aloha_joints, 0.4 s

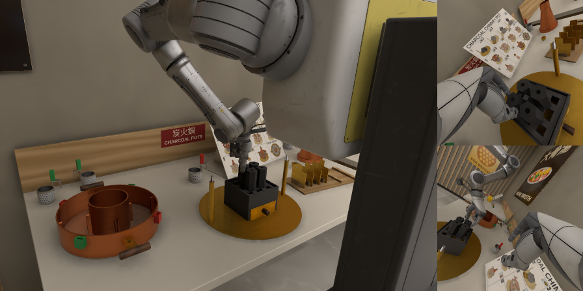R joints 65 89 -104 96 4 49 56, 544 -363 320, 11 41 -91, 24 88 42, 22, tips 14 24 134, 16 77 136, 7 46 80, -11 44 71. L joints 93 16 -128 119 15 -59 133, 440 -99 160, -4 -2 -100, -87 50 2, 15, tips 15 -28 134, 16 -70 135, 7 -48 67, -11 -47 60. Torso joints 854. Base. Camera -296 520 577, 77 -54 -34, -57 -82 3
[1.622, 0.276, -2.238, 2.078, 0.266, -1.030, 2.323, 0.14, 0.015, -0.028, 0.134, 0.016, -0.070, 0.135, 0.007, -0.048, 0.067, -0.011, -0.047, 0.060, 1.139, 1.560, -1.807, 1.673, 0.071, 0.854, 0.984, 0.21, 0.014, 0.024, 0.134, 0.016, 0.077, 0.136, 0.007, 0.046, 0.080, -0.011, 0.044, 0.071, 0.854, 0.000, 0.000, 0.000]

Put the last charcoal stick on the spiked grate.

[1.589, 0.278, -2.230, 2.061, 0.257, -1.038, 2.301, 0.00, 0.016, -0.055, 0.126, 0.020, -0.045, 0.126, 0.007, -0.049, 0.068, -0.011, -0.047, 0.060, 1.129, 1.553, -1.807, 1.667, 0.078, 0.853, 0.972, 0.21, 0.014, 0.023, 0.134, 0.016, 0.076, 0.135, 0.007, 0.047, 0.079, -0.011, 0.043, 0.071, 0.859, 0.000, 0.000, 0.000]
